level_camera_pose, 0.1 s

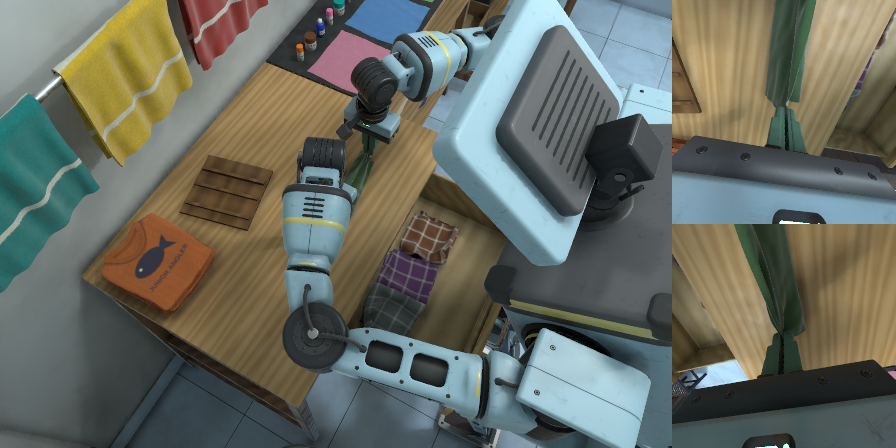R 62 923 700, 0 100 1, -86 0 51, 3. L -34 916 518, -1 100 1, 86 1 -51, 2. Base. Camera 1811, -1 88 48, 100 2 0
R516731425500600501414500551003 L492729380499600501586501449002 B500500500

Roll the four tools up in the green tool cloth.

R521736422501600500414501551005 L497734376500600501586500449003
